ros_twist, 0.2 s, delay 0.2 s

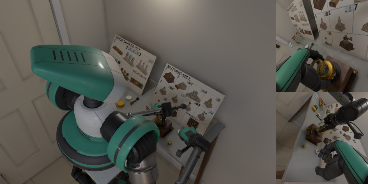R 352 -230 1034, 29 -1 -96, 32 94 9, 27, tips 15 26 124, 24 68 126, 6 68 125, -10 40 66, -21 39 60. L 416 -5 984, 1 1 -100, -51 -86 -1, 53, tips 15 -12 124, 24 -80 125, 6 -78 125, -11 -42 56, -22 -42 51. Base. Camera -301 -533 2051, 51 51 -70, 70 -71 -1

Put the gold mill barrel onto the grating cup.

right_twist: {linear: {x: 0.000, y: 0.000, z: 0.000}, angular: {x: 0.00, y: 0.00, z: 0.00}}
right_gripper: {position: 0.027}
right_thumb: {thumb_x: 0.000, thumb_y: 0.000, thumb_z: 0.000}
right_index: {index_x: 0.000, index_y: 0.000, index_z: 0.000}
right_middle: {middle_x: 0.000, middle_y: 0.000, middle_z: 0.000}
right_ring: {ring_x: 0.000, ring_y: 0.000, ring_z: 0.000}
right_little: {little_x: 0.000, little_y: 0.000, little_z: 0.000}
left_twist: {linear: {x: 0.000, y: -0.002, z: -0.035}, angular: {x: -0.02, y: -0.02, z: 0.00}}
left_gripper: {position: 0.038}
left_thumb: {thumb_x: 0.000, thumb_y: 0.000, thumb_z: 0.000}
left_index: {index_x: 0.000, index_y: 0.000, index_z: 0.000}
left_middle: {middle_x: 0.000, middle_y: 0.000, middle_z: 0.000}
left_ring: {ring_x: 0.000, ring_y: 0.000, ring_z: 0.000}
left_little: {little_x: 0.000, little_y: 0.000, little_z: 0.000}
cmd_vel: {linear: {x: 0.000, y: 0.000}, angular: {z: 0.00}}
